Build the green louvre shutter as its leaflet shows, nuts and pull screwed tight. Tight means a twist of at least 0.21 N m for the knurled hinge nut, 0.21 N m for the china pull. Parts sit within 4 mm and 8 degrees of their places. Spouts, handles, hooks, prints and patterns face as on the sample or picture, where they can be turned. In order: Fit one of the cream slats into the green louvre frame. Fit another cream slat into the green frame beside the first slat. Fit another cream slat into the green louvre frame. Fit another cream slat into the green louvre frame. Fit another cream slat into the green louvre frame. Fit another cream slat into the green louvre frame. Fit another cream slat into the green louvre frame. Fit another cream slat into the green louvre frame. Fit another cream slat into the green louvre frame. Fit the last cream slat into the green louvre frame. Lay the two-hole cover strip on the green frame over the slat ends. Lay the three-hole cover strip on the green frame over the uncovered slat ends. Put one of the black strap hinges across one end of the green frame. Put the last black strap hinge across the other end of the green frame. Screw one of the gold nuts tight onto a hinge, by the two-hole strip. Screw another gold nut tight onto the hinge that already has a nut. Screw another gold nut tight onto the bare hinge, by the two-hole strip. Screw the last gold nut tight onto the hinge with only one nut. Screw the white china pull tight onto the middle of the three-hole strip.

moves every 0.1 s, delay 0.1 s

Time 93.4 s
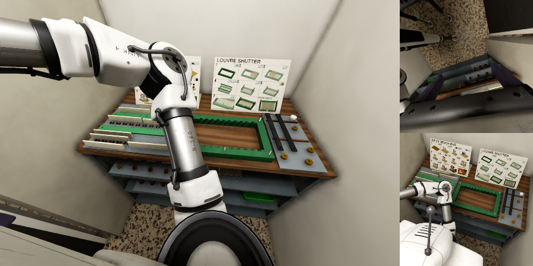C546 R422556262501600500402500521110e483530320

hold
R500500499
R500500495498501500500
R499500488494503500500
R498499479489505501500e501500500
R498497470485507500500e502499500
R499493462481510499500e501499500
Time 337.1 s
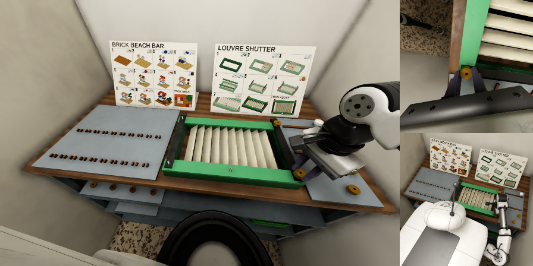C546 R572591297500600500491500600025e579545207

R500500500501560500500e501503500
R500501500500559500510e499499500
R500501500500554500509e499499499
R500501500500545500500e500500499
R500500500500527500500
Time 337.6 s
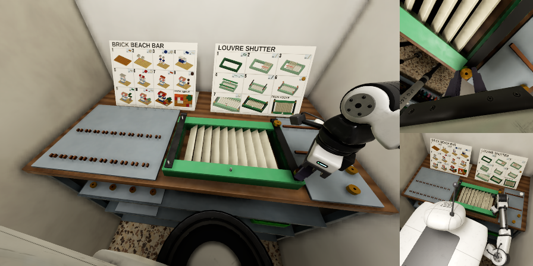C546 R572591297500600500579500561035e579545207

hold
hold
hold
hold
hold
R500500500500484500500
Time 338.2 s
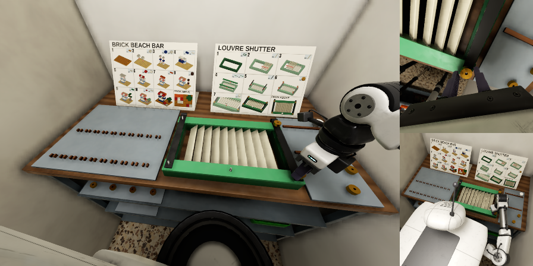C546 R572591297500600500588500548034e579545207

R500500500500466500500
R500501500500451500500
R500501500500444500500e508516504
R500500500500440500500e502504501
R500499500500439499500e500500500
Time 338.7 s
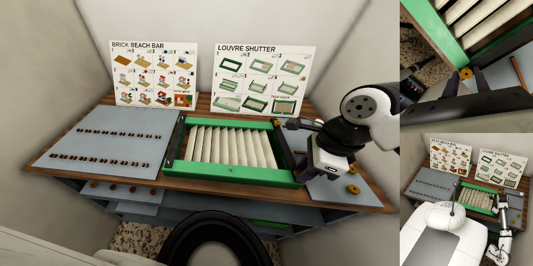C546 R572591297500600500535500593034e583553209

R500500500500439500500e500500500
R500501500500439500500e498497498
R500500500500439500500e501502501
R500500500500438500500e501501501
R500500501500438500500e501501501
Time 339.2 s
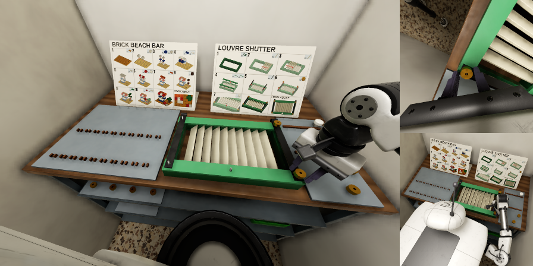C546 R572591297500600500435500576034e583553209

R500500500500439500500e500499501
R500500500500439499500e499498500
R500500500500439499500e498495500
R500500500499439500500e500499501
R500500500499439500500e500499501
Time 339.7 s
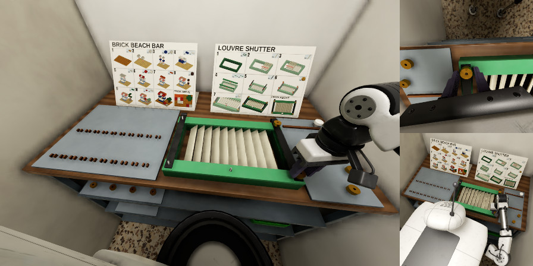C546 R572591297500600500405500470034e583552209

R500500500500439500500e501502500
R500499500500439500500e501501500
R500500500500439500500e500500500
R500501500500439500500e498497499
R500500500500439500500e500500499
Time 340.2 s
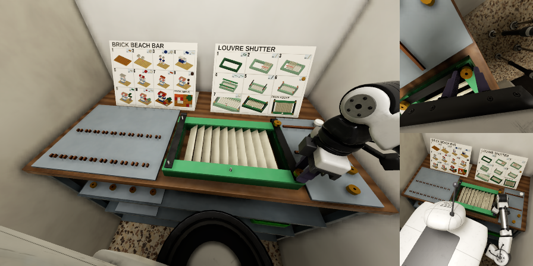C546 R572591297500600500470500405034e584553209

R500500500500439499500e500500499
R500500500500439500500e501502500
R500500500500439500500e501503500
R500500500500439500500e500501499
R500500500500440500481e503507502
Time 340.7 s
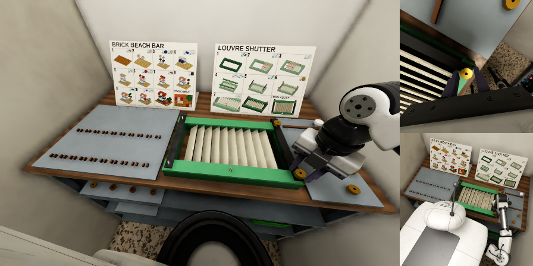C546 R572591297500600500576500435034e584553209

R500500500500446500500e507516505
R500500500500455500500
R500500500500473500500
R500500500500489500500
hold
